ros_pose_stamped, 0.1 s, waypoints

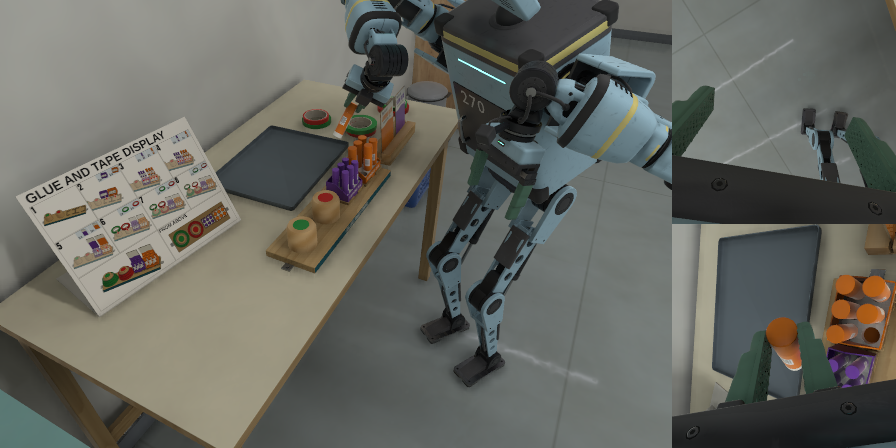R 403 -175 251, 7 -64 -77, -76 47 -46, 23. L 395 341 286, 20 1 -98, -12 -99 -3, 110. Base. Camera 979 865 833, -34 -69 -64, -89 46 -3
right_pose: {position: {x: 0.4032, y: -0.1750, z: 0.2514}, orientation: {x: 0.403, y: -0.849, z: 0.323, w: 0.111}}
right_gripper: {position: 0.0234}
left_pose: {position: {x: 0.3949, y: 0.3406, z: 0.2855}, orientation: {x: -0.993, y: 0.060, z: -0.101, w: 0.010}}
left_gripper: {position: 0.1097}
base: {forward: 0.0000, left: 0.0000, turn_left: 0.000}

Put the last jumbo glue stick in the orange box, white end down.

right_pose: {position: {x: 0.3820, y: -0.1383, z: 0.2367}, orientation: {x: 0.473, y: -0.801, z: 0.314, w: 0.191}}
right_gripper: {position: 0.0198}
left_pose: {position: {x: 0.3954, y: 0.3406, z: 0.2858}, orientation: {x: -0.992, y: 0.063, z: -0.105, w: 0.009}}
base: {forward: 0.0001, left: -0.0002, turn_left: 0.000}
